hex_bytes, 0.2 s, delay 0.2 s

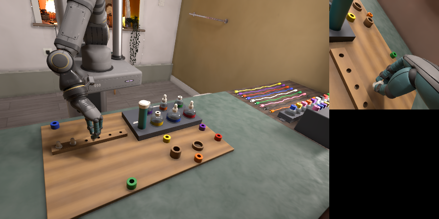R -166 374 439, 0 100 0, 79 0 -61, 4, tips 12 29 104, 18 46 106, 3 46 105. Base. Camera 1177, 7 51 86, 99 -13 0

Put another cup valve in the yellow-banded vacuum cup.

9A089E6987FF7F9778FFF80880F7F97FF7EB7F5800800800800800800
